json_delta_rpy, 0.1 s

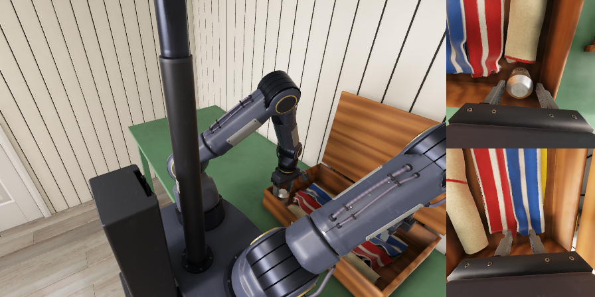R 557 -237 119, 21 0 -98, 98 -3 21, 36. L 437 123 79, 0 0 -100, -100 3 0, 67. Base. Camera -181 -370 794, 46 70 -55, 84 -55 -1

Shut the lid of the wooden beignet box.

{"left": {"position": {"x": 0.1, "y": 0.4, "z": 9.5}}}
